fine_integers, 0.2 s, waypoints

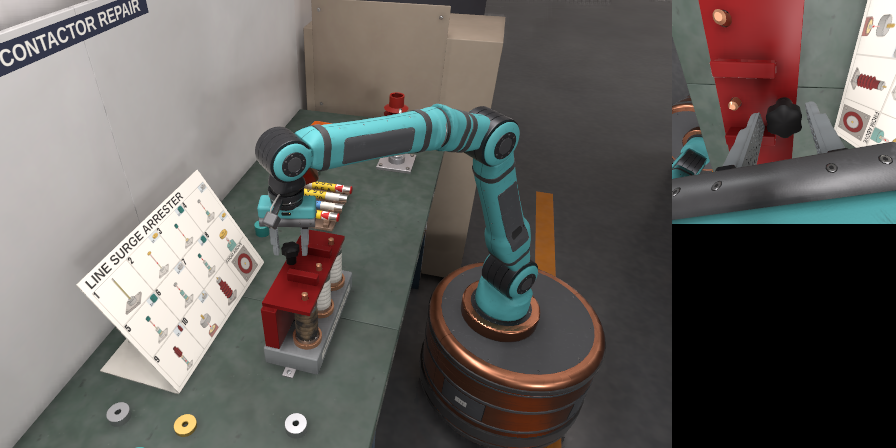R 728 388 212, 0 0 -100, 100 -4 0, 48. Camera 642 1196 878, -1 -80 -60, -100 2 -1
72832,38789,21202,22702,21703,66,4832

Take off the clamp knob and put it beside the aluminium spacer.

72794,38749,21261,27717,14869,-57,4832
